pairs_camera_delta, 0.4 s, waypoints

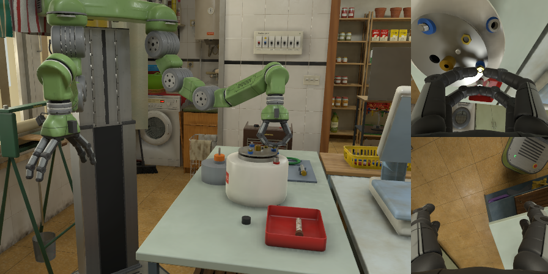R -374 85 982, -2 98 21, 49 -17 86, 126, tips 19 -86 139, 18 86 140, -18 86 139, -18 -86 139. L 240 38 1297, -1 100 2, 100 1 -4, 7, tips 18 12 131, 18 -11 131, -18 -6 129, -18 6 129. Base. Camera 503, 1 -98 -21

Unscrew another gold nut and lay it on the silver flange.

R: position x=+0 y=+0 z=+0 thumb thumb_x=+0 thumb_y=+0 thumb_z=+0 index index_x=+0 index_y=+0 index_z=+0 middle middle_x=+0 middle_y=+0 middle_z=-1 ring ring_x=+0 ring_y=+0 ring_z=+0 | L: position x=+13 y=+0 z=+8 rotation rx=+0.7 ry=-50.3 rz=-10.5 grip=-7 thumb thumb_x=+0 thumb_y=-4 thumb_z=-2 index index_x=+0 index_y=+7 index_z=-4 middle middle_x=+0 middle_y=+3 middle_z=-1 ring ring_x=+0 ring_y=-3 ring_z=-1 | base forward=+0 left=+0 turn_left=+0.0
